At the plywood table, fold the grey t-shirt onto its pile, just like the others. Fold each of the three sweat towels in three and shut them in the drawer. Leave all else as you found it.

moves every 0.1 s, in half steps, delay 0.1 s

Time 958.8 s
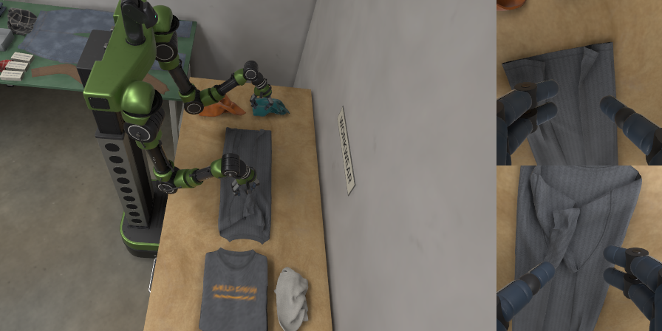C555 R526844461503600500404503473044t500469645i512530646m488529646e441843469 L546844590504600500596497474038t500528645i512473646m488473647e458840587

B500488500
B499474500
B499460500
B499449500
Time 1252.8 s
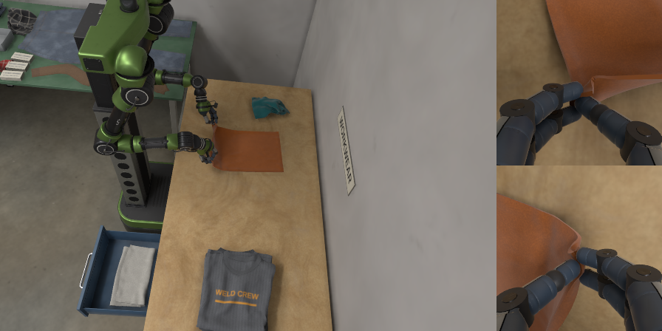C555 R485878525523597509412525459000t500492645i512506647m488506647e371827505 L485879589546588489469505405000t500505645i512495647m488496646e380830627

R548480502504494515500 L538480503494496511500
R554478501504492517500 L544480504494496513500
R556480502504492519500 L546480504494496515500
R560480502504492519500 L550480503492496515500
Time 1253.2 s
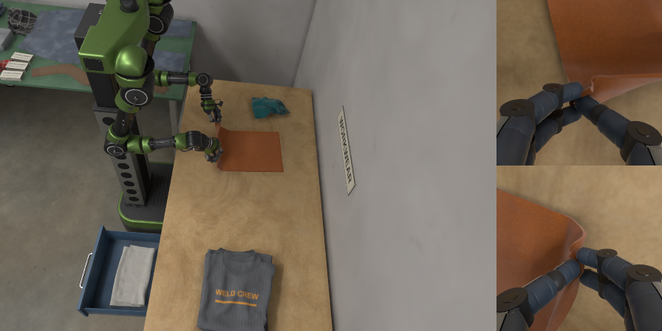C555 R491876526516598511412519457000t500492645i512506647m488506647e381832508 L491876589541590488471500404000t500505645i512495647m488496646e388833624

R560482502506492519500 L550482503492496515500
R560484502506492519500 L552484503492496515500
R561486500506492517500 L552486503492496515500
R561486500506494517500 L552488503492496515500
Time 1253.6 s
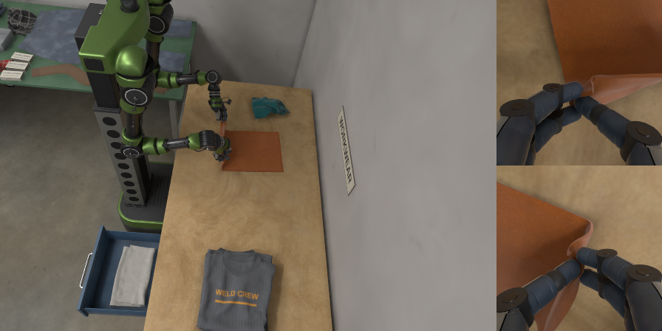C555 R501873526505599514412511453000t500492645i512506647m488507647e398837509 L499873589534593484473493404000t500504645i512495647m488496646e400836621

R561490500504494517500 L550490503492498515500
R558494502504494517500 L548496502492498515500
R556502504504492515500 L546502504492498513500
R554512503504492515500 L546512504492496513500
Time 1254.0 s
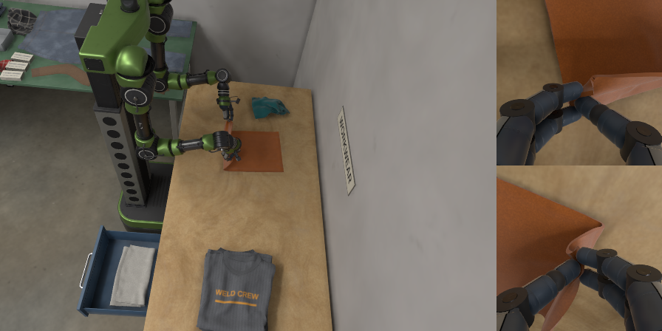C555 R511872527495598516414504450000t500492645i512506647m488507647e415838509 L507872590526595480475487404000t500504645i512495647m488496646e412838620

R552520501502492512500 L544520504492496511500
R550528501502494512500 L544528504492496511500
R550532501502494512500 L544532504492496511500
R548534502502496512500 L544534504493498509500
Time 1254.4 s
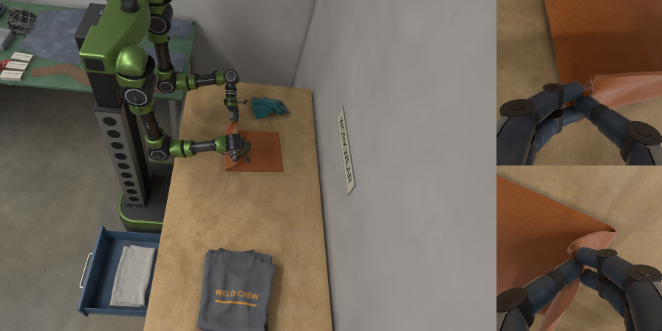C555 R519875527486597518416498446000t500492645i512506647m488507647e428837509 L515875590520595476478481404000t500504645i512495647m488496646e422838620

R548534502503496510500 L542536504493498509500
R546534502503498510500t500515493i500488494m500487494 L540536503493498509500
R546534502503498510500t500517491i500486493m500485493 L540534503493498509500
R544534502503498510500t500516492i500487494 L540532503493498507500
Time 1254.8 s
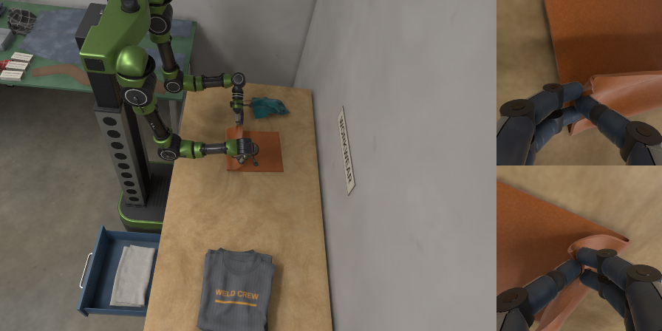C555 R527880528479596519417493444000t500493645i512506647m488507647e439835509 L522881591514595473481476405000t500504645i512495647m488496646e431837620

R544534502501498510500t500513493i500489495m500488494 L540534503495498507500
R542536502501498510500t500516492i500487494m500486493 L540536503495498507500
R540534501501498510500t500518490i500485493m500484492 L538536501495500507500
R534532501503498508500t500521489i500483492m500482491 L534532503495500505500
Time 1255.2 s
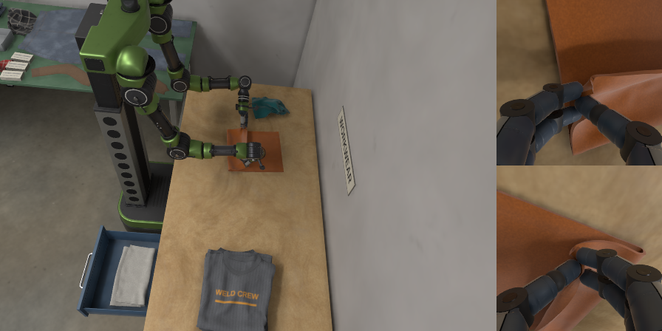C555 R535886528472594519419488443000t500493645i512506647m488507647e449832509 L528886591510595469483471406000t500504645i512495647m488496646e439836621

R528528500501500506500t500523486i500481490m500479489 L528526502
R520520501501500504500t500525485i500479489m500478488 L520518503498498502500
R512512500t500521489i500484492m500482491 L512512502
Rt500513493i500495497m500486494 L504506501500500502500
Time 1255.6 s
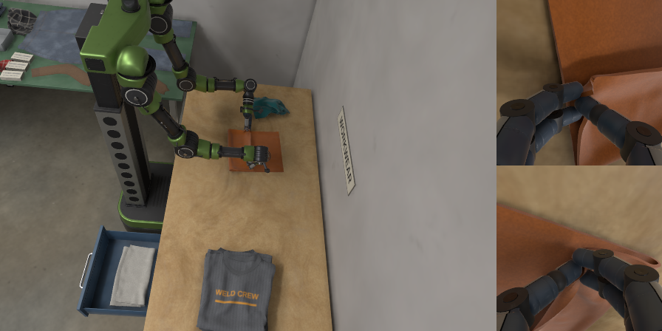C555 R540892528467592520420484442000t500494644i512499644m488507647e457828509 L534891591508594467484469406000t500504645i512495647m488496646e446834621

R500502500500500500500t500511495i500497499m500488495 L502502500
L500500500500500500500
Ri500496498
hold
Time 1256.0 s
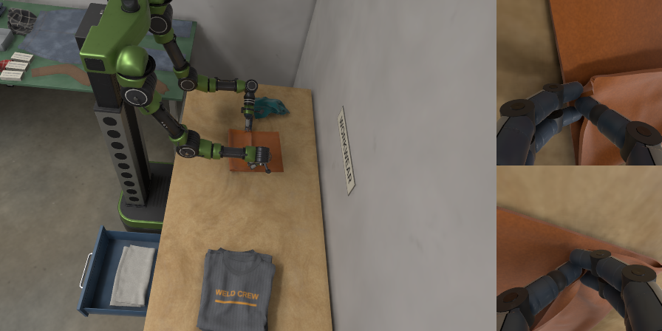C555 R541892528467592520420484442000t500494645i512500645m488507647e459828509 L534892591507594467484468406000t500504645i512495647m488496646e448834622

hold
hold
hold
L496498499
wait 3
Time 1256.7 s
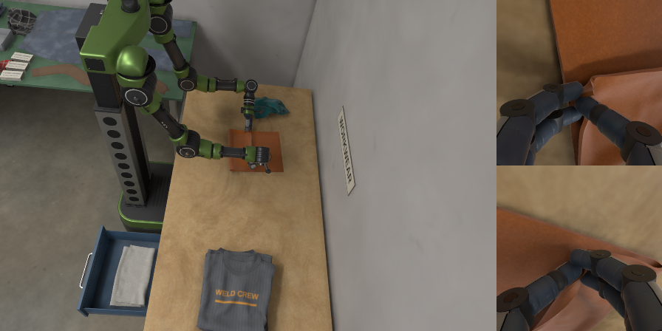C555 R541892528467592520420484442000t500494645i512500645m488507647e459828509 L534892591507594467485468406000t500504645i512495647m488496646e447834621

hold
L498498500
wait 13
Lt500472482
Rt500508496i500499499m500492496 Lt500478487i500519490m500515492
Rt500495499i500511501m500504498 Lt500497495i500502496m500499497
Rt500484501i500520502m500514499 Lt500516500i500486499m500484501
Rt500481502i500520502m500516500 Lt500519500i500485499m500483501
Rt500485501i500517501m500516500 Lt500522501i500480500m500480501
Rt500493500i500509500m500508500 Lt500511501i500489501m500489501
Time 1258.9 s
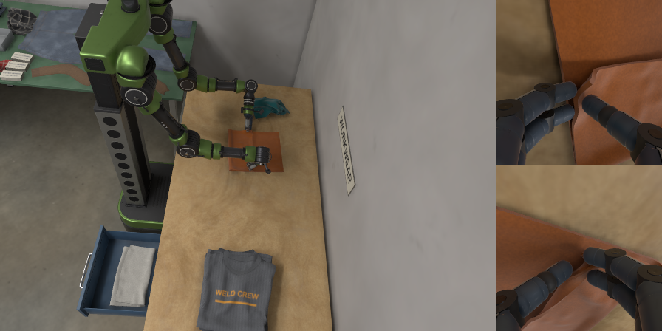C555 R541892528467592520420484442018t500481645i512516646m488517646e459828509 L534892591507594467485468406013t500516645i512486646m488485646e447834621

Rt500498500i500504500m500503500 Lt500504500i500495500m500496500
Lt500499500
R498496500m500499500 Li500501500
L498496502
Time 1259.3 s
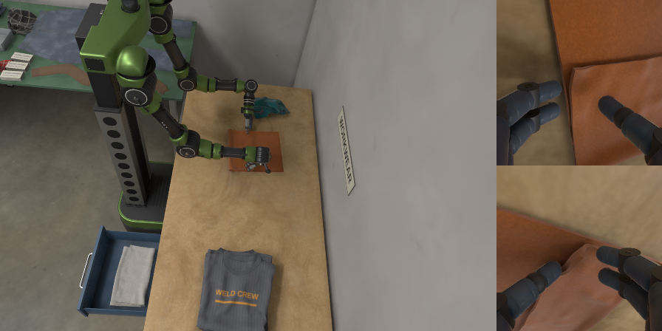C555 R541892528467592520420484442033t500475646i512524646m488525646e459828509 L534892591507594467485468406034t500526645i512476646m488475647e447834621

R500494500 L498494502
R502494498 L497494504
R504492499 L499492504
R504490499 L499490506
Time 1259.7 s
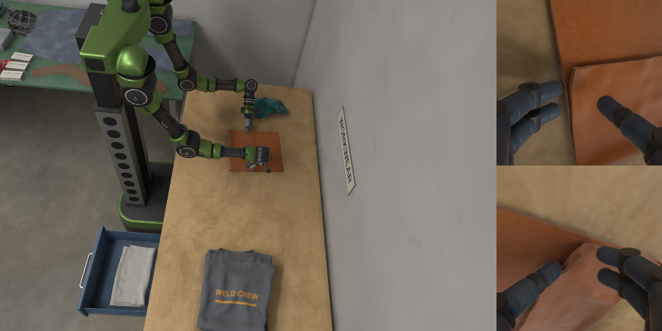C555 R541892528467592520420484442032t500475646i512524646m488524646e459827509 L534892592507594467485468406032t500525645i512476646m488476646e447834622

R506488501 L501488506
R506484501 L501484506
R508480501 L503480508
R508476499 L503476508
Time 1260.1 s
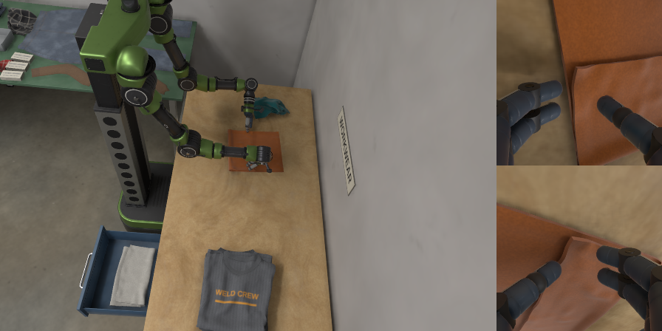C555 R542890528467592520420484442032t500475646i512524646m488524646e460827509 L534890593507594467485468406032t500525645i512476646m488476646e447834622

R508478499500500498500 L505478507
R508484501498500498500 L505484505502496502500
R504490501498502498500 L506490503
L502494500
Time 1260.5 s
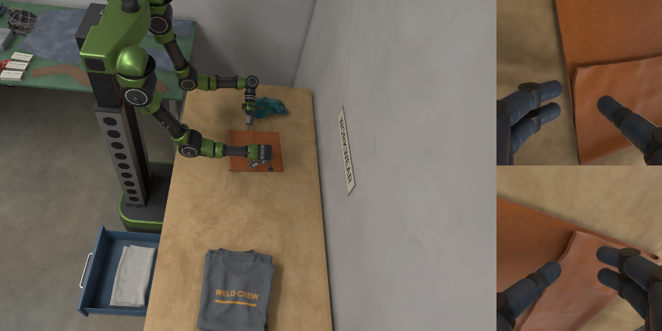C555 R544887528468593520420484442032t500475646i512524646m488524646e461826508 L535887594507594467485468406032t500525645i512476646m488476646e448834622

hold
R498498500
hold
hold
R502496500498500498500 L502498500500496500500
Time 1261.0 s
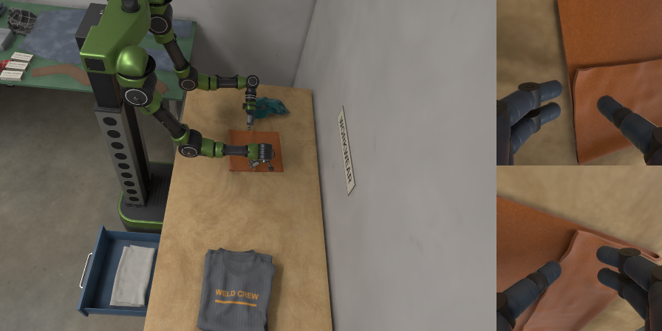C555 R544887528468593520419485443032t500475646i512524646m488524646e461826509 L536886594507594468487469406032t500525645i512476646m488476646e448833622

R508494501499500496500 L508494499502492502500
R516490502495502491500 L518488500505482505500
R526488503493504489500 L528484500507474509500
R534486505492504485500 L536482499509466509500
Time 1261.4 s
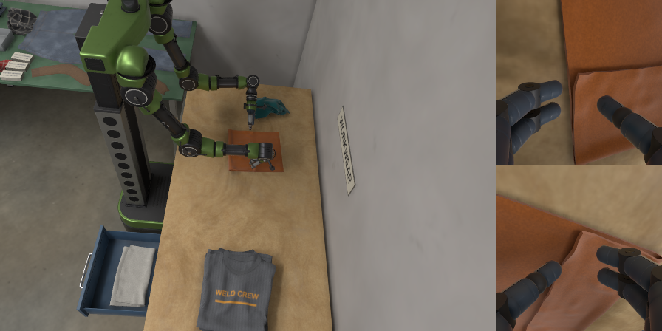C555 R546886528471594519419486444032t500475646i512524646m488524646e461826509 L538886594507595470493470405032t500525645i512476646m488476646e449833622

R538486505490506485500 L543482498509462511500
R539486507490506485500 L545484498511460512500
R542488506490506485500 L547486498511460512500
R542490506490506485500 L547490496511458510500
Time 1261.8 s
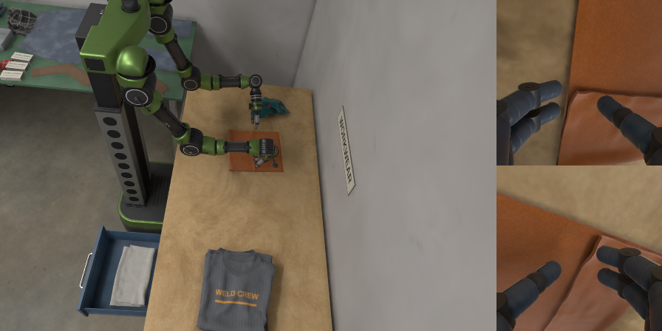C555 R553884529479597514416490447032t500475646i512524646m488524646e462826510 L545883594506597476514475404032t500525645i512476646m488476646e452832621

R542492506490504487500 L549490496511458510500
R539496507491504489500 L547494496511458508500
R539498507491504489500 L547496496511458508500
R540500505491506489500 L549500496511458508500
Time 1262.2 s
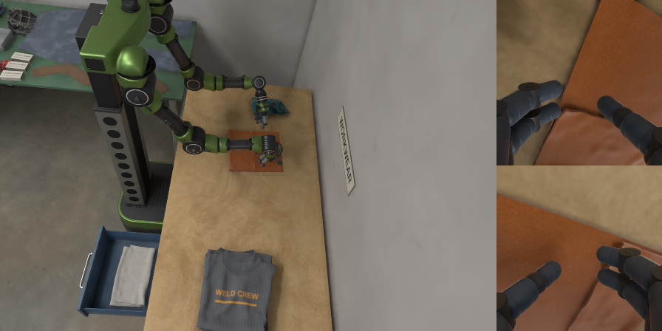C555 R560883530486599510414493450032t500475646i512524646m488524646e465824512 L553882594505598483537483409032t500525645i512476646m488476646e456830620

R540502505491506491500 L549502496509458507500
R540506505493506491500 L549504493509458507500
R540508505493504493500 L548510490509458507500
R538514505493504493500 L550514489511458508500
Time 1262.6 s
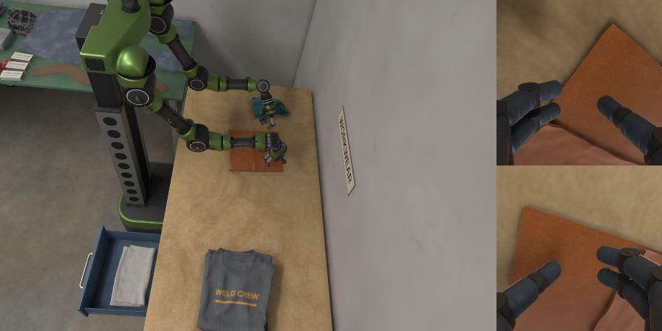C555 R567884531491599506412495453032t500475646i512524646m488524646e469821513 L561883593503599490559490420032t500525645i512476646m488476646e461828618

R540514505493504493500 L548518486511458506500
R537520507493504493500 L550520487511456506500
R537520507493504493500 L549524484511456506500
R535522507493504495500 L547524484511458506500
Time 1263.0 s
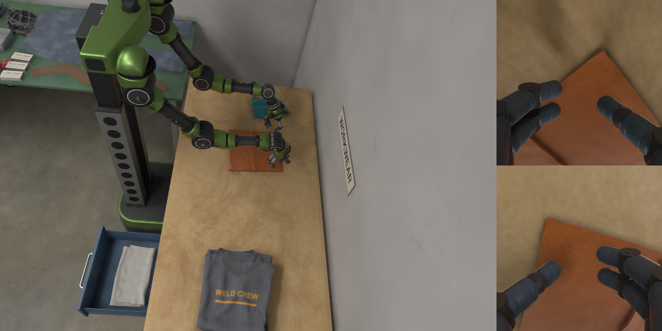C555 R573887532495600502411496455032t500475646i512524646m488524646e474817515 L569887591500600496576497436032t500525645i512476646m488476646e468824615

R531522506495504495500 L542524486509464505500
R526516503 L532520488508472503500
R516512502496502497500 L521514491506480501500
hold
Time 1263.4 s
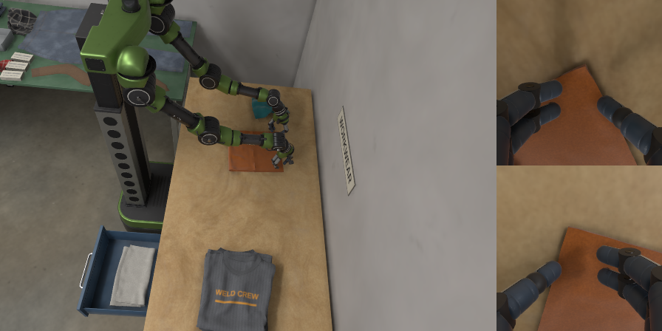C555 R579891533497600499410497456032t500475646i512524646m488524646e481811517 L576891589497600501588503452032t500525645i512476646m488476646e477817611

hold
L500498500
hold
hold
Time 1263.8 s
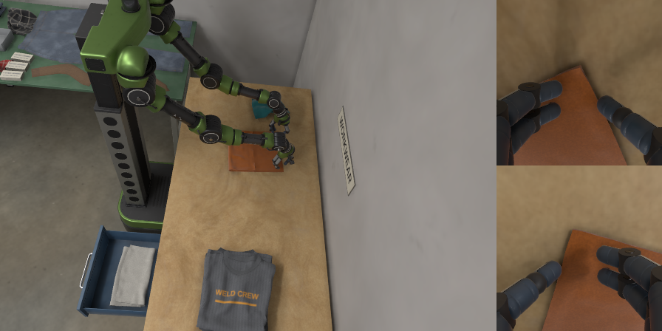C555 R580891533497600498410497457032t500475646i512524646m488524646e483809517 L577891589497600502589503455032t500525645i512476646m488476646e479815610

R498498500
hold
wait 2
R496500499 L496502499
R496506501 L496506499
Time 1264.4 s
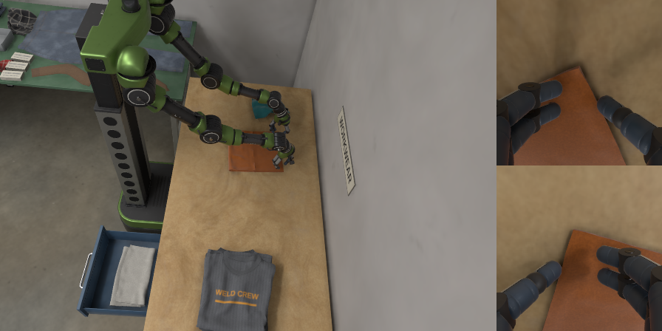C555 R580891533497600498410497457032t500475646i512524646m488524646e483809517 L577891589497600502589503455032t500525645i512476646m488476646e479815610

R496510501 L494510497
R496512503 L496512497
R496514501 L495514495
R494514503 L494514497
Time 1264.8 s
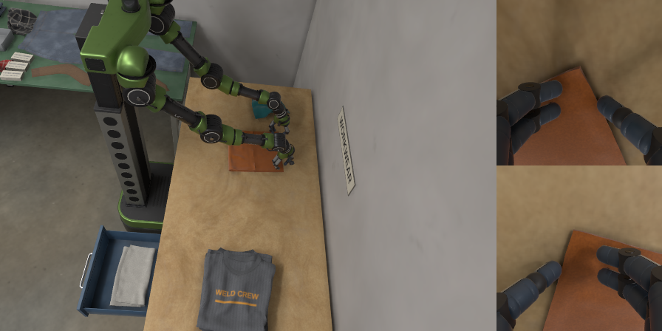C555 R580893533497600498410497457032t500475646i512524646m488524646e484808517 L577893588497600502589503455032t500525645i512476646m488476646e480815609

R494512501 L494514497
R494510501 L496510497
R496506501 L496506497
hold
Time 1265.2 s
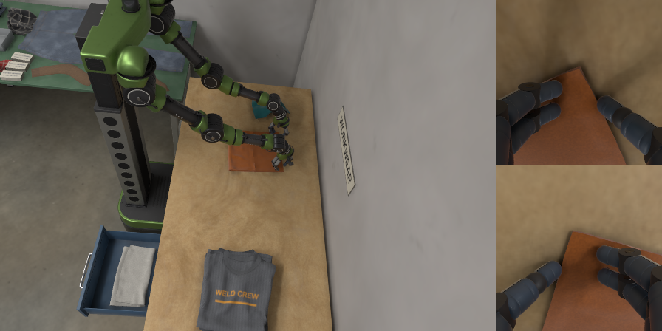C555 R579896533497600498410496457032t500475646i512524646m488524646e485807518 L577896588497600502589503455032t500525645i512476646m488476646e480814609

hold
hold
Rm500500501
hold
R494500499t500505500i500495500m500496500 L496500501t500496500i500504500m500504500
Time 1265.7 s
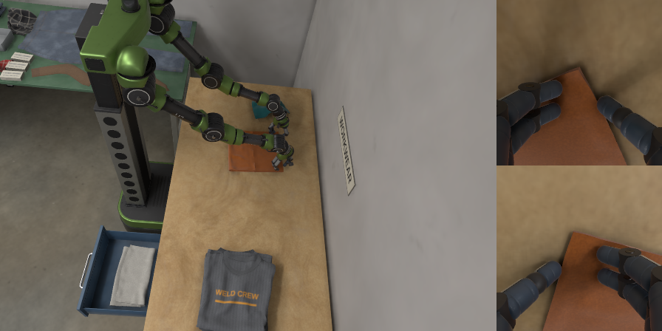C555 R580896533497600498410496457033t500475646i512524646m488524647e485806518 L577896588497600502589503455032t500525645i512476646m488476646e481814609

R492502499m500495500 L494500501
R490502499t500505500m500495500 L494502503t500496500i500505500m500504500
R490502497t500505500i500495500m500495500 L494500503t500496500i500505500m500504500
R490502497t500505500m500495500 L494500503t500496500m500504500
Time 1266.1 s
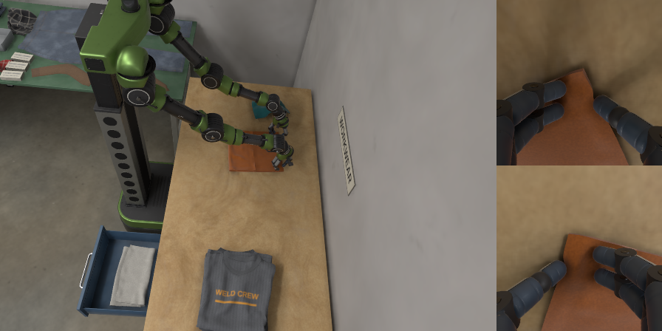C555 R579896533497600498410496457024t500480646i512520646m488520647e485807518 L576896588497600502589503455024t500521645i512480646m488479646e480814609

R490502497t500505500i500496500m500495500 L492500503t500496500i500505500m500504500
R490502497t500505500i500496500m500495500 Lt500496500i500505500m500504500
R490502497t500505500i500496500m500495500 L492500503t500496500m500504500
R490502497t500506500i500496500m500495500 L492500503t500496500i500505500m500504500
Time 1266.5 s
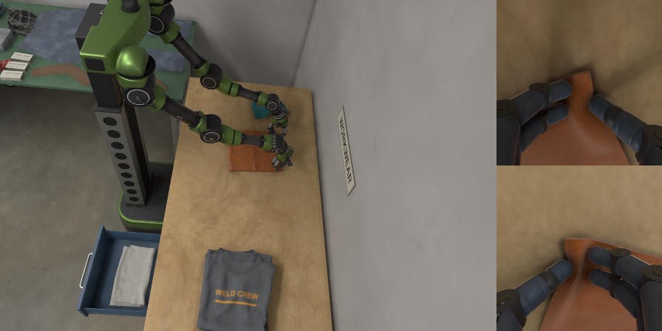C555 R578896533497600498410496457013t500486646i512516646m488516647e483809517 L575896588497600502589503455015t500517645i512485646m488484646e479815609

R490502497t500506500i500496500m500495500 Lt500496500i500505500m500504500
R490502497t500506500i500496500m500495500 L492502503t500496500i500505500m500504500
R490502497t500506499i500496500m500495500 L494502503t500496500i500505500m500504500
Rt500506499i500496500m500495500 L494502503t500495500i500505500m500504500
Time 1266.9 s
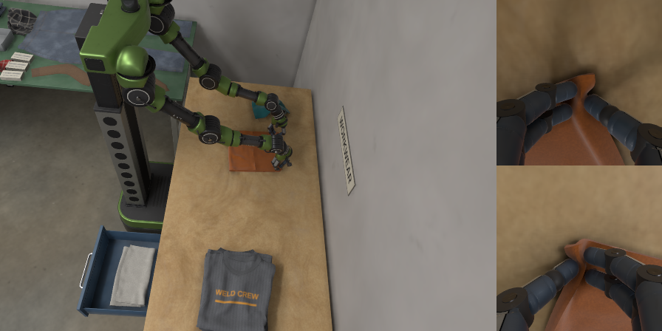C555 R577896532497600498410497457004t500491646i512512646m488512647e482810517 L575896589497600502589503455007t500513645i512490647m488487646e478816610

Rt500507499i500495500m500494500 Lt500495500i500505500m500504500
Rt500502499i500495500m500494499 Lt500494500i500505500m500504500
R494504499i500495500m500498499 L496502501t500499499i500506500m500505500
Ri500494500 Li500506500m500505500
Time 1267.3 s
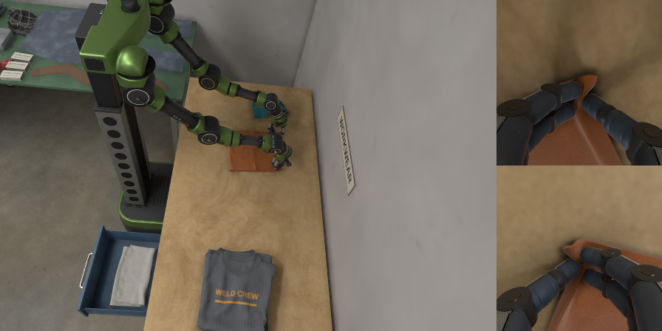C555 R577896532497600498410497457001t500492647i512509647m488510648e481811517 L574896589498600502589503455003t500511647i512493647m488490647e477817610

Ri500494499 Li500506499m500506500
Ri500496500 Li500502499m500506500
Rt500513494i500491496m500491497 Lm500507499
Rt500523487i500484491m500483492 Li500503499m500503499
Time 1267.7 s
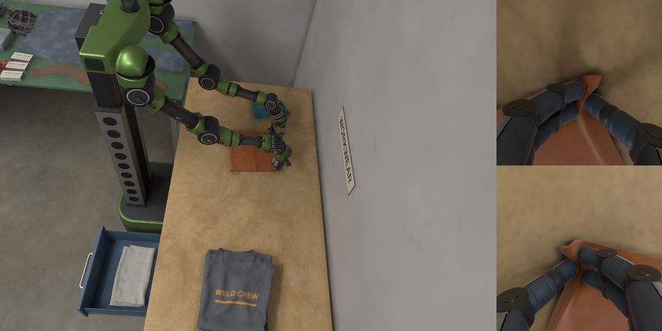C555 R577896532497600498410497457000t500491646i512507647m488509647e481811517 L574896589498600502589503455002t500514646i512496647m488494648e477817610

Rt500530481i500478487m500478488 Lt500487494i500511495m500509495
Rm500479489 Lt500477488i500519491m500517491
Lt500471483i500524487m500522488
L498502502i500523487
Ri500479489
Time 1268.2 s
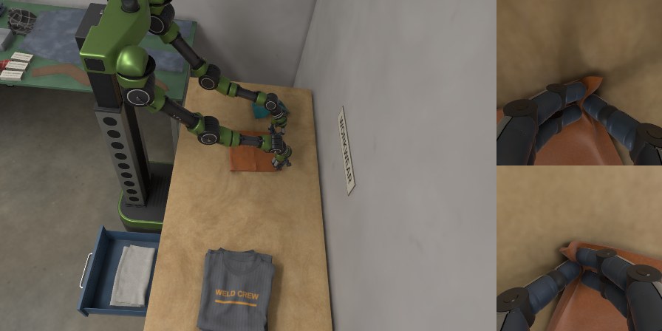C555 R577896532497600498410497457000t500493645i512505646m488507646e481811517 L574896589498600502589503455000t500512645i512498647m488497646e477817610

R494502497
R492500497 L494498501
R488496496500500498500 L490494501
R480488497501500496500 L482488502498500498500
R472480496501498494500 L474480500499500494500
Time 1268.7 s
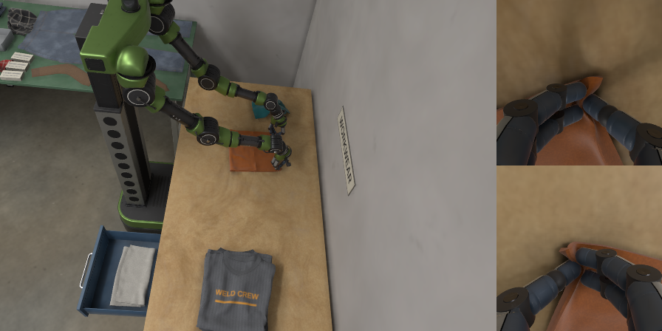C555 R576896532498600498410497457000t500493645i512505646m488507646e480812517 L574896589498600502589503455000t500512645i512498647m488497646e476818610

R462470497501498492500 L464470499497500492500
R454464496501498490500 L456462498497502490500
R450460495500498488500 L450460499497502490500
R448460495500498488500 L448462499498502488500
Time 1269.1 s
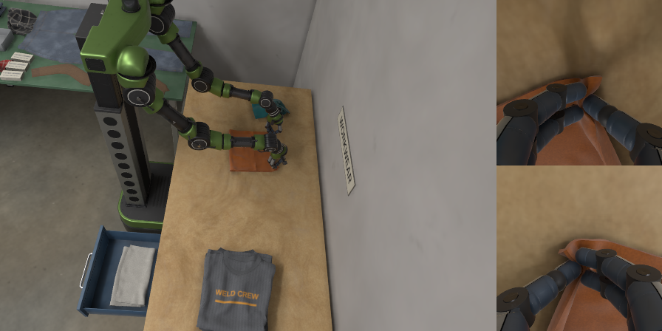C555 R571891532502600499410502456000t500493645i512505646m488507646e470821516 L568891589502600501589498454000t500512645i512498647m488498646e468824611

R448462497500498488500 L448462499498502488500
R446464497500498488500 L446464499498502488500
R444464496500498488500 L445464501498502488500
R444464496500498488500 L443464500497502490500
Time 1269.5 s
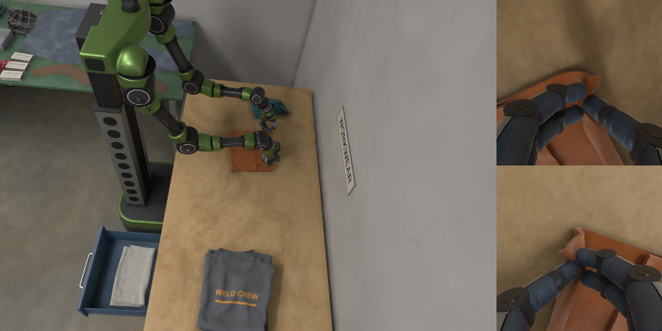C555 R563885531509600499411508455000t500493645i512505646m488507646e457828514 L560885588509600499588491453000t500512645i512498647m488498646e456830613

R444462496502498488500 L443462500495502489500
R442464496502498488500 L441462500496502487500
R442466494502498488500 L441466500496502487500
R442470494500498488500 L441470500496500487500
